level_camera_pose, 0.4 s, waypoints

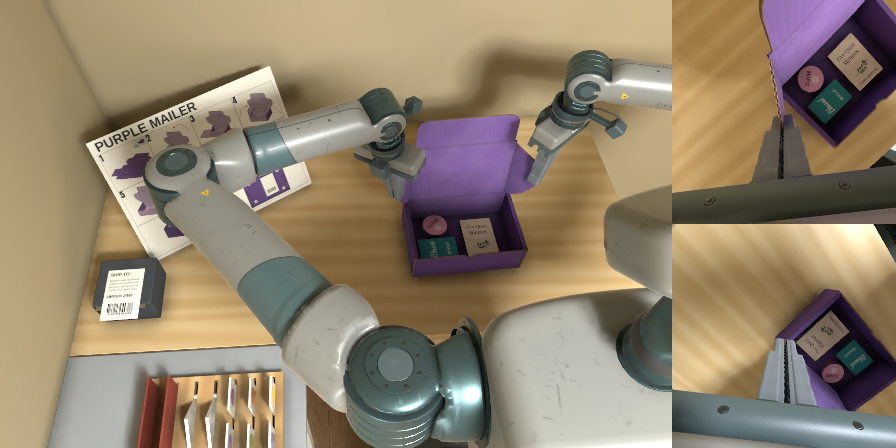R 386 909 723, -8 100 -3, -74 -8 -66, 2. L 96 915 694, 16 98 12, 84 -8 -53, 2. Base. Camera 1081, -3 83 56, 100 3 0
R596727431492600497426492434002 L524729423516598512584492447002 B500500500

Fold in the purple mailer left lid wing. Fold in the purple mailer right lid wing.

R587730430498598520400500492000 L534731425497593535600500509000
